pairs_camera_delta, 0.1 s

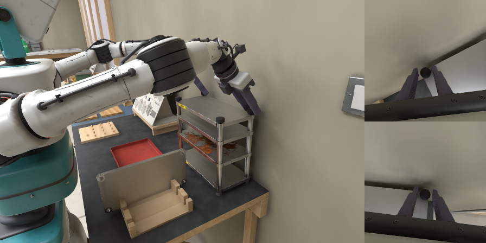R 244 -45 768, 58 60 54, 44 32 -84, 39. L 101 -141 1015, 61 70 38, 15 37 -92, 39. Base. Camera 582, -5 -92 -38

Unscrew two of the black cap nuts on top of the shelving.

R: position x=+1 y=+0 z=+0 rotation rx=+0.9 ry=+17.3 rz=+7.1 | L: position x=+1 y=+0 z=+0 rotation rx=+0.9 ry=+17.2 rz=+7.1 | base forward=+0 left=+0 turn_left=+0.0
